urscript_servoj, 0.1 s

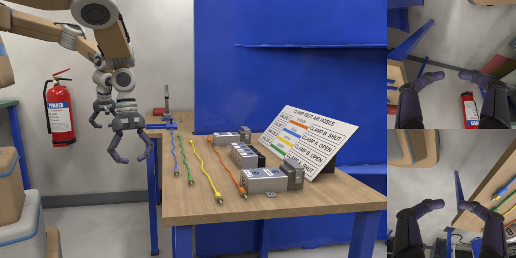R joints 87 -3 -124 71 -68 4 167, 395 -157 796, 0 -21 -98, 100 -1 0, 23, tips 0 -20 130, 0 20 130. L joints 83 22 -117 81 -77 -12 153, 395 328 800, 0 34 -94, -100 -1 0, 24, tips 0 21 130, 0 -20 131. Torso joints 527. Base. Camera 231 -834 1063, 46 86 -24, 88 -47 -1
servoj([1.5112, -0.0460, -2.1697, 1.2388, -1.1841, 0.0615, 2.9084]) # right
rq_move(208) # right
set_thumb([0.000, -0.020, 0.130]) # right
set_index([0.000, 0.020, 0.130]) # right
servoj([1.4538, 0.3827, -2.0422, 1.4088, -1.3464, -0.2163, 2.6673]) # left
rq_move(207) # left
set_thumb([0.000, 0.021, 0.130]) # left
set_index([0.000, -0.020, 0.131]) # left
set_torso([0.527])
set_base([0.000, 0.000, 0.0000])

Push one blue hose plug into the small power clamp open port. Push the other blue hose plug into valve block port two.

servoj([1.5090, -0.0506, -2.1730, 1.2251, -1.1828, 0.0683, 2.9006]) # right
rq_move(207) # right
set_index([0.000, 0.020, 0.131]) # right
servoj([1.4523, 0.3794, -2.0436, 1.3965, -1.3430, -0.2122, 2.6583]) # left
set_thumb([0.000, 0.020, 0.131]) # left
set_base([0.012, 0.010, -0.0239])
